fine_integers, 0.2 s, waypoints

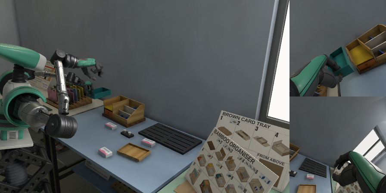R 399 -268 1255, 50 0 -87, 87 1 50, 18, tips 15 30 124, 24 63 125, 7 63 125, -10 41 66, -21 39 59. L 557 318 957, 26 10 -96, -90 -35 -27, 3, tips 15 -36 124, 23 -53 126, 6 -55 125, -10 -43 56, -22 -42 51. Base. Camera -57 -1499 1605, 49 81 -33, 86 -51 1
39937,-26758,125485,19208,19315,5133,1816,1503,3022,12433,2352,6348,12499,671,6329,12537,-978,4052,6574,-2143,3871,5931,55725,31809,95704,-23968,16384,-2302,282,1453,-3603,12398,2338,-5316,12583,597,-5453,12522,-997,-4309,5560,-2198,-4236,5080,0,0,0

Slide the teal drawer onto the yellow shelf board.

39948,-26783,125481,19206,19316,5141,1836,1531,3091,12437,2355,6351,12498,671,6269,12540,-983,4059,6551,-2123,3863,5927,53395,26933,96068,-24167,16060,-2254,0,1701,-5242,11843,2102,-4257,12162,512,-4620,12126,-1010,-4337,5550,-2161,-4235,5072,11,1,0
